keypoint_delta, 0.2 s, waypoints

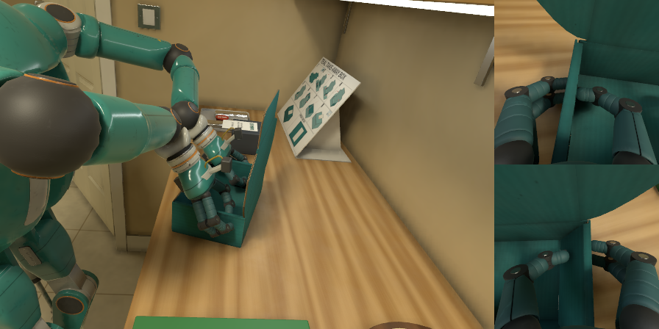R 11 420 550, 60 79 -7, -18 5 -98, 27, tips 0 -19 131, 12 25 136, -12 25 136. L 53 441 752, 75 66 -9, -12 0 -99, 5, tips 0 7 126, 12 -14 132, -12 -15 132. Base. Camera 466, 5 46 89, 99 -11 0

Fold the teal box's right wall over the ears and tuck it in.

R500509508498501468505496508t500508493i500486490m500486490 L500507500499500504498500494t500490494i500515492m500518490 B500500500
